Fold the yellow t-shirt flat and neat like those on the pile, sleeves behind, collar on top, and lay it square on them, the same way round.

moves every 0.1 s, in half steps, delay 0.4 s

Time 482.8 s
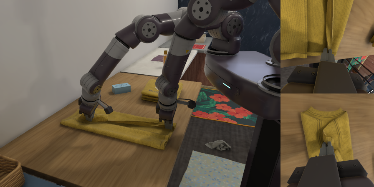C524 R441617461480589541533467588005e503521448 L529621445512594531533467588004e544503408

R501498492488500499500e499498510 L501498492490500503500e503498512
R501498486476502498500 L499498486477500508500
R497496486466502501500 L499498490469500513500
R497500490464500501500 L501500494469500513500
R497496490466500503500 L499498492471498513500
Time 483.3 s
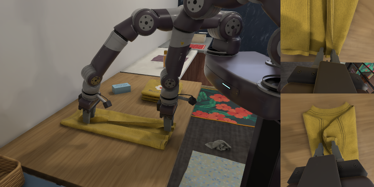C524 R440618459480595524535484592030e502515454 L528621444506599515535483592026e543499417

R497494486470500503500 L495496488473498513500
R496496482474498502500 L496496484475500510500
R494498478476498502500 L496498484479500508500
R494498478484500502500 L495498486486500505500
R494496480490500501500 L495498486
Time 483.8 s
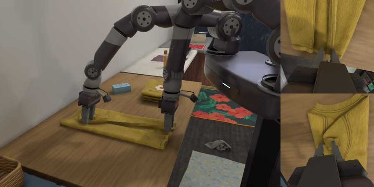C524 R439617456479598496536511593030e501513461 L528621442496599490535511593026e544497429

R494494478494500501500 L496498484
R496494478496500502500 L498498484
R496492478496500502500 L497498486
R496492478494500503500 L496498484
R494492478 L496498484
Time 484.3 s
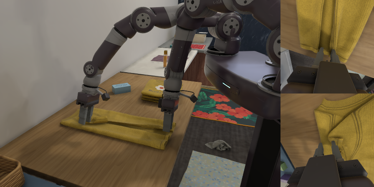C524 R437617452478596481535526590030e501515464 L526620439492597477535524591026e546499431

R494494480496500504500 L498498484
R494492478 L498494484
R496490478 L497488486504500500500
R496482480500502504500 L495478486506500499500
R496474484 L495470486508500497500
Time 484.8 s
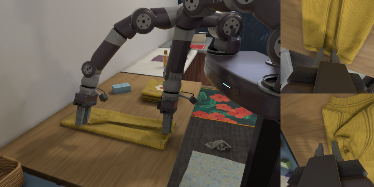C524 R435616446476595478534530589030e501515463 L525620435492597478535524591026e545499429

R501464488502502504500 L493460489508500497500
R505456489504500504500 L491454493508500497500
R507464493504500502500 L493464495506500497500
L498484496
hold
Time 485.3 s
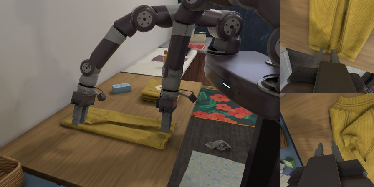C524 R434612442473594477534531589030e501513460 L523615432493598482535519592026e543494425

hold
L496500504502500500511
L491504509506500497528
L487506511508500497500
L487510513508500497518
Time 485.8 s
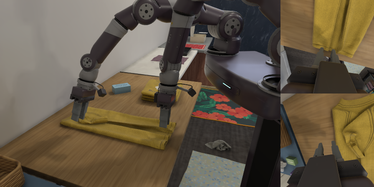C524 R435607441472594479534530589030e502507459 L522610431494599485535516592026e542487422

L487512513508500497500
L489516511510500497516
L489518511510500497500
L491520509510500497500
L492522505
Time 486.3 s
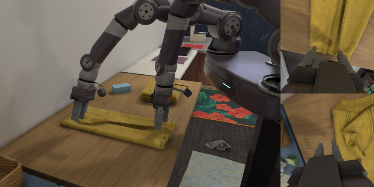C524 R434607441472594479534530589030e502507459 L519612434497599490535510593072e540489422

L496524502506500499500
L498524502
L498524502504500500500
L500524500
L500520500502500500500
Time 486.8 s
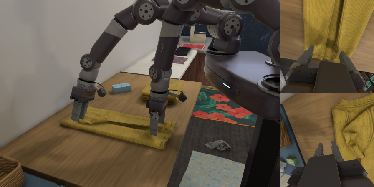C524 R434607441472594479534530589030e502507459 L516617436499600497536503593088e535494421

hold
hold
L508502497
L512502495
L518500494
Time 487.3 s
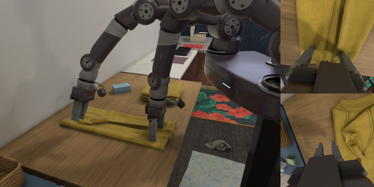C524 R434607441472594479534530589030e502507459 L515624437500600500536500593088e533500422

L521500492
L523500492500498500500
L523502490
L525502490
L527500489
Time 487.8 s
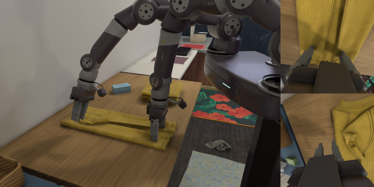C524 R434607441472594479534530589030e502507459 L517623436500600500536500593088e534499422

L527502489
L527502489500498498500
L527500489
L529502489
L527502489
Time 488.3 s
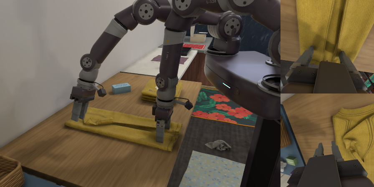C524 R434607441472594479534530589030e502507459 L522623434499600500535500594088e536498422

L527502489
L527502489
Re502502500 L525502490500498500500e501500510
L523502492
L521502492
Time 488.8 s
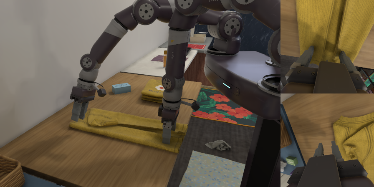C524 R435607441472594479534530589030e502507459 L528623432500600500534500594088e538497423

L519502492
L518502494
hold
hold
hold
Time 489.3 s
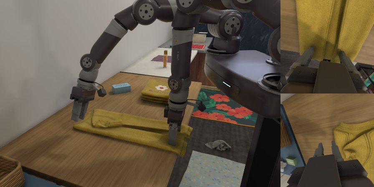C524 R435607441472594479534530589030e502507459 L533623431500600500533500594088e539496425

hold
hold
hold
hold
hold
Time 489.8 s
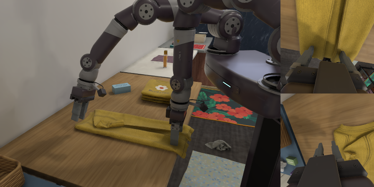C524 R435607441472594479534530589030e502507459 L534623430500600500533500594088e540496425

R504498500504494500500 L504494496
R506496501506488499500 L504488496
R508496503506482499500 L504482498
R510496503506480499500 L502478498
R512498503508480499500 L502478498
R512498503510478499500 L500478500
R512498503510476497500 L500480498500502500500
R512498503510474497500 L498480496500506500496
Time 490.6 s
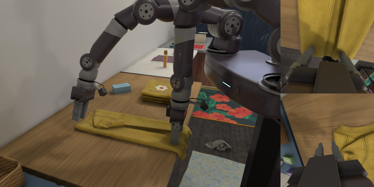C524 R435606441474595480527527592030e502507459 L535621430500600500533500594088e540494425

R514498503510474497500 L493480491500514500500
R514498501510472497503 L486480483500518500492
R514498499510472497500 L478482476500520500500
R516498496512470497500 L469482469500520500495
R516498496510468499500 L460480464500522500500
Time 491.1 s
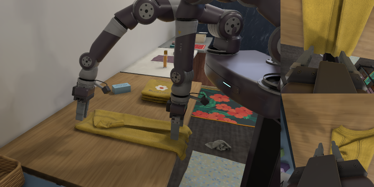C524 R438606442480596483508519598030e502506458 L534616430500600500535500594088e541489423

R516496494508468499500 L456480460500522500496
R514498495506472499500 L460484462500518500500
R512498495504478500500 L465488469500514500500
R512498497502480500500 L469490473500514500500
R512498497502478500500 L467490469498514500495
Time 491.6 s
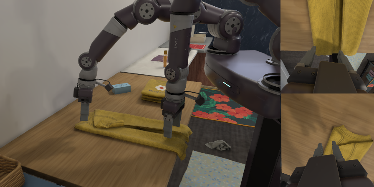C524 R441606442486598488481510598033e503506457 L527611423500600500551500586075e536485416

R516498494504472500500 L456490460498518500500
R517498492506466499500 L445490455500522500495
R519500490506462499500 L442490457500524502500
R519500490506462499500 L446494461500524502496
R519500492504464500500 L451496469498524502500
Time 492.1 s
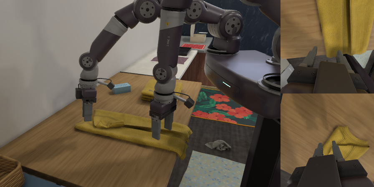C524 R444606441489599488460506591033e503505456 L517608415500600500564500577066e531482407

R519498492504464500500 L453496472498524500496
R521498490504464498500 L454498476498524500500
R521500490506464497500 L450498479500522502497
R521500488506464499500 L452500481500522502500
R521500488504464500500 L452498481500522502497
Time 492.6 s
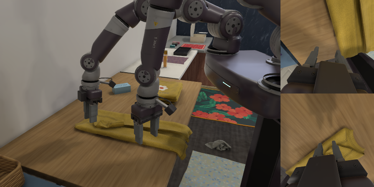C524 R448607439493599490433503574033e504504454 L503607405500600501578499562057e525483397

R521500488504466500500 L454498482498522500500
R521500488504468500500 L454500486498522500496
R519500486504468500500 L457500488500520502500
R519500486504470500500 L457500488500518502500
R519500486504470500500 L457500490500518502500
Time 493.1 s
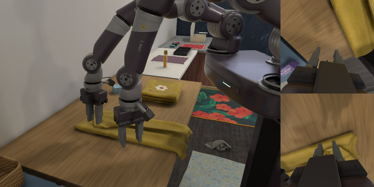C524 R453607436497600493412501548033e505503451 L490607399500600501590499544047e520486391

R517500486504472500500 L461502492500518500495
R517500486504474500500 L461500494500518500500
R517500488504476500500 L463500493500516502500
R515500489504476500500 L467502495500514502500
R513500489502478500500 L472502497498512502496
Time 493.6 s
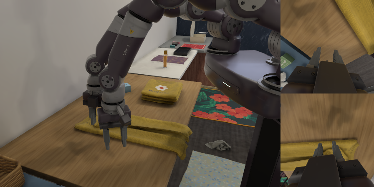C524 R458608433499600496402500521033e506501448 L478607396500600500596500527043e516492388

R513500489502482500500 L474502499498512502500
R511498491502486500500 L480500498500510500500
L490500499
hold
hold
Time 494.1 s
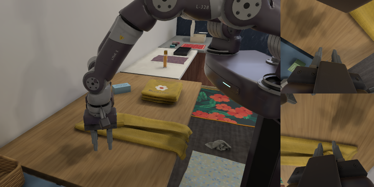C524 R461608430500600499400500499033e507501445 L468608395500600500599500513034e513498387

hold
hold
L502498500
R502500502
L502498502
R502498502500498500500
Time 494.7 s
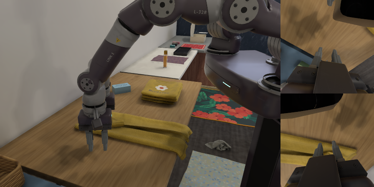C524 R462608428500600500400500493033e508501444 L465609395500600500600500508034e512500387

R502498500
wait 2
B503501494
B508503481
B516506465
B522508450
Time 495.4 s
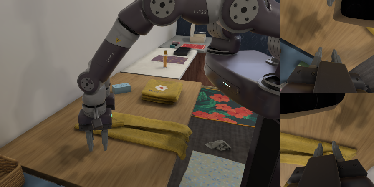C524 R462609429500600500400500492033e508501444 L465609395500600500600500508034e513500387

R498500500 B528509438
B530510432
B532510428
B531510429
B529509434
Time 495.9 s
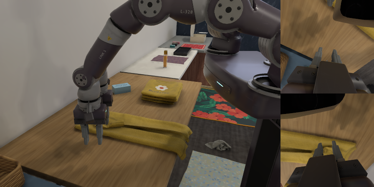C524 R458608439500600500400500501033e504501449 L458608405500600500600500499034e504501392

L504498500 B524508444
B519507456
B512505471
B505502487
hold
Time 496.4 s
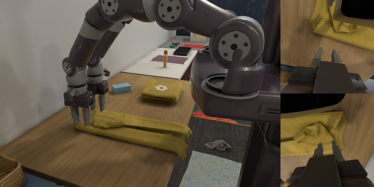C524 R450609468500600500403500526033e498501467 L441609435501600500597500474034e483500412

hold
hold
hold
hold
hold
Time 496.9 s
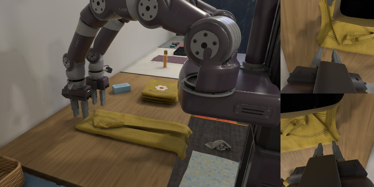C524 R450608479500600500406500535033e497500473 L438609447500600500594500466034e478500420

hold
hold
hold
hold
R498502502 L500504500
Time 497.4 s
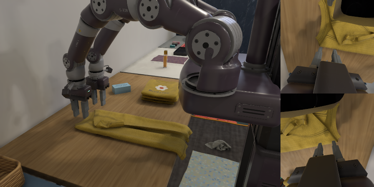C524 R450609479500600500406500534033e497501473 L438609447501600500594500466034e478500420

R496506504 L498508502
R495510507 L496512504
R493514507 L494514505500500500497
R493516507 L494518503
R493516507500502500497 L494518503500502502500
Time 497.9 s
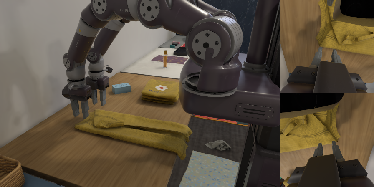C524 R449609479500600500406500534033e497501473 L438609447500600500594500466034e477500420

R494518505 L496520502
R496518502 L498520502
R498518502 L500520502
R502518502 L502518500
R502518500 L502518500
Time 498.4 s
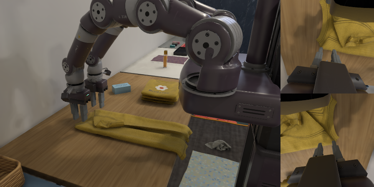C524 R447613481500600500406500535030e496507474 L436614448500600500594500465031e476506420

R502518500 L502518500
R502516500 L502518500
R502514500 L502516498
R502514498 L502514498500500500497
R502510498 L502510500
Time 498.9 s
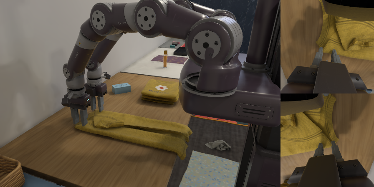C524 R446618481500600500406501535030e495512475 L436619448500600500594500465031e476511421

R502506500 L502504500
hold
hold
R502504500498500496500 L500502498497500494500
R502504500497500490495 L502502498497500490497
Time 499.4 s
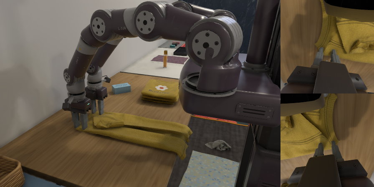C524 R446622481500600500406500535030e495516475 L436623448500600500594500465028e476515421

R504504498497500492500
R508506497498500496496 L504502498500500498492
L506500497
R510506497500500500495 L508500497500500500497
R510506497
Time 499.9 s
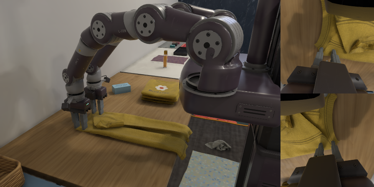C524 R446622481503600499407503535025e495518475 L436624448504600499594496465028e475518421

R512504497500500498495 L506502497500500498495
L508502497
R510506497500498498493 L508500497500500500493
R512504497500498498493 L510500497500500500493
R516504496 L510502497
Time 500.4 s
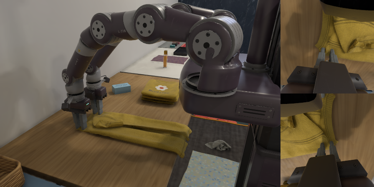C524 R447622481504600499407504536018e495518475 L436624448504600499593495465018e475517421

L508502497
L506500497
hold
hold
R508494497500500502500 L504492498500500502500
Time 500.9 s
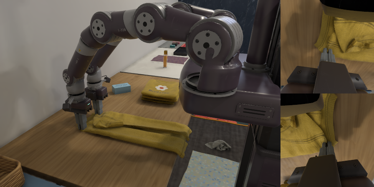C524 R448622481505600499406505535006e495517475 L438624448505600499593495465005e475516421

R510484497500500504500 L506482497501500506500
R510474497503500506495 L510472497503500508495
R510466497503500508500 L512464497503500508500
R514462495503500510500 L516462494503500508500
R517462492503500510500 L517462492503500510500
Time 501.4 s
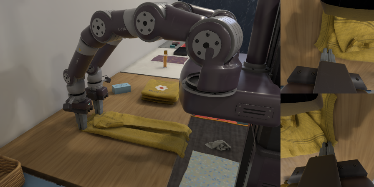C524 R449622480504600499406504535006e495515475 L438623447505600499593495465005e475515421

R521462492503500510500 L521464492505500510500
R525462492505500510500 L523464492505500510500
R525464492505500510500 L525464492503500510500
R523466490503500510500 L525466490503500512500
R523468492503500510500 L523470492503500512500
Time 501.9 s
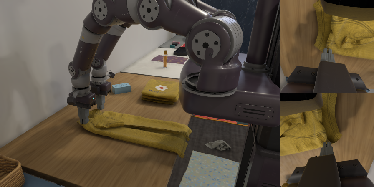C524 R451614479496600501406496535002e497503473 L441615446497600501593503465003e478502421

R523470492505500510500 L521472492503500510500
R519476492505500508500 L519476492503500508500
R517482492503500506500 L517480492503500506500
R512488497500500504500 L510488497502500504500
hold
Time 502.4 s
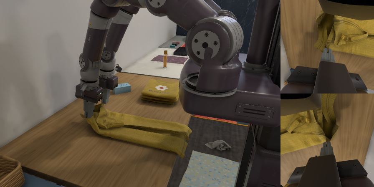C524 R457605477487599504407486535002e502490471 L447607444487599505593514465003e484490419

hold
hold
hold
hold
hold
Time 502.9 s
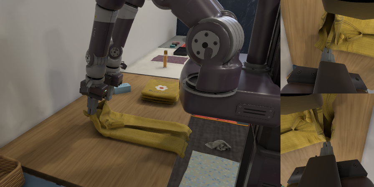C524 R461601476482598506408481534002e505485470 L450603443482598507592519465003e487485418

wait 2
R496504500500500498500 L496504500500500498500
R490510503500500496500 L490508503498500496500
R484514506497500494500 L484512506498500496500
R483516508497500494500 L482516506497500494500
R483518508497500494500 L482520506497500492500
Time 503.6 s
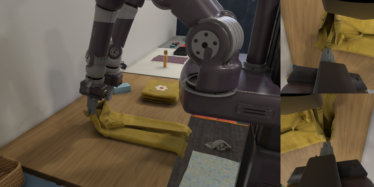C524 R460601476482598506408481535002e505485470 L450603443482598507592519465003e487485418

R483522508497500492500 L482520506497500492500
R483522508497500492500 L482522504497500492500
R483524508497500492500 L480524506497500492500
R483526508497500492500 L482526506497500492500
R483528508497500490500 L482526506497500492500
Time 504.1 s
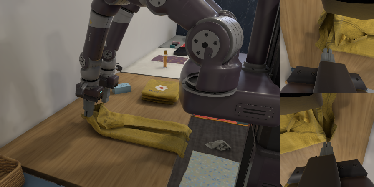C524 R456605478487599505407486535002e502490471 L446607445488599505593513465003e483490420

R485526508497500492500 L482526504497500492500
R489526507497500494500 L486524501497500492500
R492524505498500496500 L490524501
R494522505498500498500 L492524499500500498500
R496520504 L494520499
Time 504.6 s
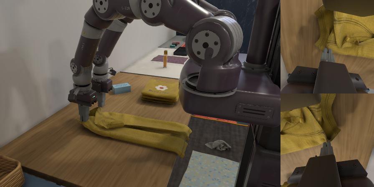C524 R451612480496600502406496535002e498502474 L441614446496600502593505465003e479501420

R498516504500500500524 L498516498500500500522
R500510502 L500508500
R502502500
L502498500
hold
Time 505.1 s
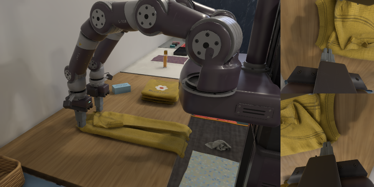C524 R448619482500600500406500535002e496511475 L437620446500600500594500465003e476510420

hold
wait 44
R502498500500500500515 L502498498500500500515
R500492500 L500492500
R498486500500500500510 L498486500500500500506
R494476501500500498500 L496476502500500498500
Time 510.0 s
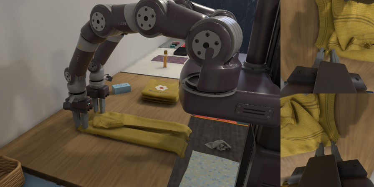C524 R448620482500600500406500535026e496512475 L437622447500600500594500465025e476512421

R492468499500500496500 L496468504498500496500
R492468499500500496500 L495468507498500496500
R496474498498500496500 L496474504498500496500
R498484500 L498484502
hold
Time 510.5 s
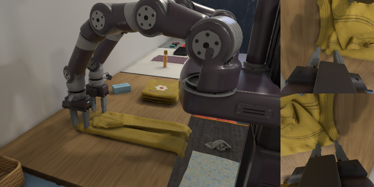C524 R448618482500600500406501535046e496511475 L436619447501600500593500465046e476510420

hold
hold
R504500496 L504500498
R503502494 L506502495
R503506492500500498500 L505506493
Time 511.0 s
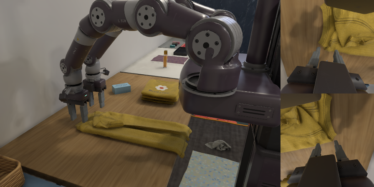C524 R446613482503600498406503535046e496509476 L435614448503600499593497465046e476509420

R505508491 L505508493500500498503
R505510493 L507510493
R505512493 L506510495
R504514496 L504514496
R504514498 L502514498
R502516498 L502516498
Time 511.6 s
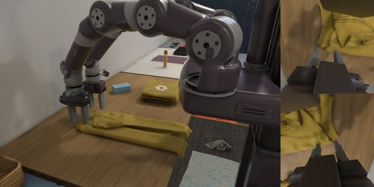C524 R446615481504600498407504535046e495510475 L436616447504600498593496465049e475509420

R502516500500500500500 L502516500
R502516500 L502516500
R502516500 L502516500
R502514500 L502514500
R502510500 L502512500500500500497
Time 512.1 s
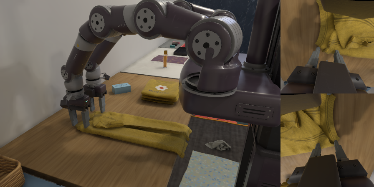C524 R447619480504600498407505535046e495514474 L436620446504600498593496465049e475512420

R504506500
hold
hold
hold
hold
